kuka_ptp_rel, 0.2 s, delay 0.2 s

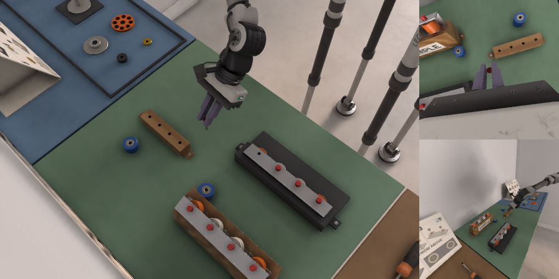R joints 56 105 -98 129 61 -61 -106, 739 65 122, 57 9 -82, 17 -99 1, 12. Torso joints 631. Base. Camera 990 577 986, -23 -45 -86, -86 51 -4

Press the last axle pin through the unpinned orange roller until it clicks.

PTP_REL {A1 -5.40, A2 0.29, A3 -0.11, A4 2.63, A5 -1.21, A6 -2.96, A7 5.09}
GRIP(0.0)
SET_torso({t1 0.8})
